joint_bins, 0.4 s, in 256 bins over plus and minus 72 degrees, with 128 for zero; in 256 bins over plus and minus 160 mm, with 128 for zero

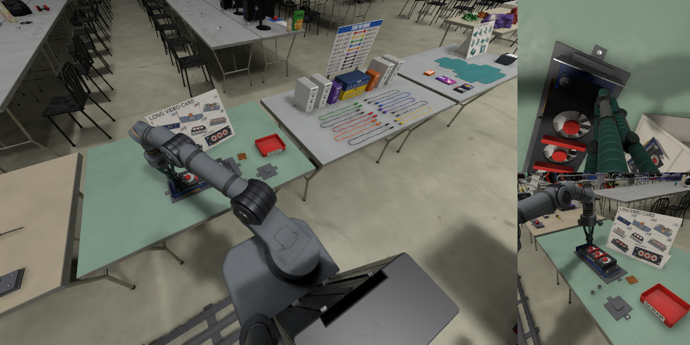R joints -16 -12 75 34 -24 85 -153, 665 290 58, -1 0 -100, 40 92 0, 11. Torso joints 774. Base. Camera 5 134 799, 53 -28 -81, -46 -89 0

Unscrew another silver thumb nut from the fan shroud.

128 127 128 127 127 129 219 21 127 128 128 128
